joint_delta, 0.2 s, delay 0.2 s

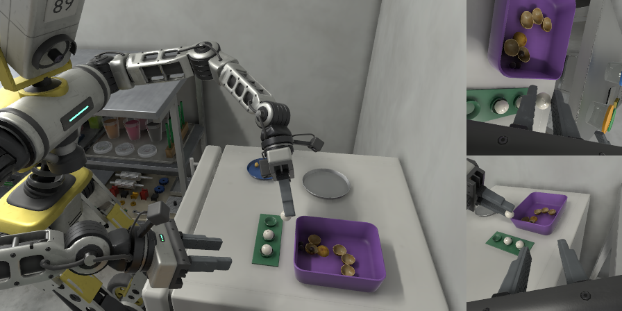R joints 135 76 -141 119 76 -15 -164, 514 -246 988, 76 49 -43, 57 -82 7, 38. L joints 100 12 -109 62 -48 36 41, 613 -72 947, 30 -69 -66, 1 -69 72, 21. Torso joints 331. Base. Camera 651 -635 1467, -22 80 -56, 97 24 -3

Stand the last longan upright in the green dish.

L559514446587391509398498
